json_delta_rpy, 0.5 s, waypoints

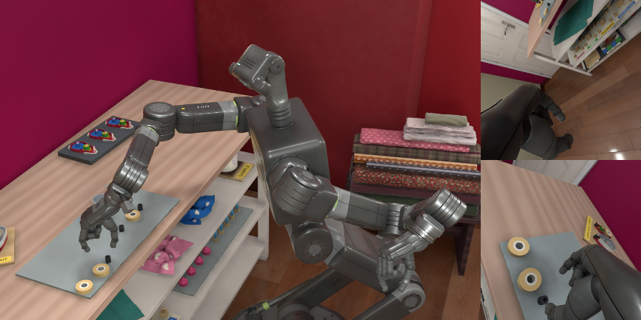R 568 143 888, -1 -1 -100, 100 6 -1, 33, tips 15 14 124, 15 80 126, 6 43 74, -10 40 66, -21 40 59. L -121 465 920, 10 39 -91, -97 26 0, 12, tips 15 -27 124, 16 -65 126, 7 -44 74, -10 -40 66, -21 -39 59. Base. Camera 401 1533 1941, -13 -85 -51, -99 16 -1

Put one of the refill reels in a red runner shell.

{"right": {"position": {"x": 3.5, "y": 36.7, "z": -14.8}, "rotation": {"roll": 0.3, "pitch": -0.5, "yaw": 3.6}, "thumb": {"thumb_x": -0.4, "thumb_y": -0.4, "thumb_z": 0.5}, "index": {"index_x": 0.0, "index_y": -0.1, "index_z": 0.0}, "middle": {"middle_x": 0.0, "middle_y": 0.0, "middle_z": 0.1}, "ring": {"ring_x": -0.1, "ring_y": 0.5, "ring_z": -0.7}, "little": {"little_x": 0.3, "little_y": -0.1, "little_z": 0.1}}, "left": {"position": {"x": -0.2, "y": -0.6, "z": 0.2}, "thumb": {"thumb_x": 0.1, "thumb_y": 0.0, "thumb_z": 0.0}, "index": {"index_x": -0.1, "index_y": 0.0, "index_z": 0.0}, "middle": {"middle_x": 0.0, "middle_y": 0.1, "middle_z": -0.6}, "ring": {"ring_x": 0.0, "ring_y": 0.0, "ring_z": 0.1}, "little": {"little_x": 0.6, "little_y": -0.1, "little_z": -0.6}}}
